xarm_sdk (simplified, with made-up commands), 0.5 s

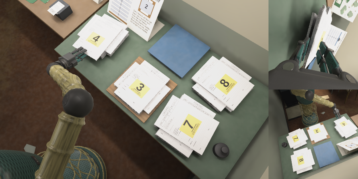R 784 354 93, 90 12 -42, 42 6 91, 34. Base. Camera 567 -406 1160, 22 28 -93, 67 -74 -7
arm.set_servo_cartesian([783.9, 354.3, 93.3, 115.0, 0.2, 97.9])
arm.set_gripper_position(258)
base.move(0.0, 0.0, 0.0)

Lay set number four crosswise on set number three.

arm.set_servo_cartesian([808.8, 357.5, 82.8, 115.0, 0.1, 98.0])
base.move(0.1, 0.0, 0.0)
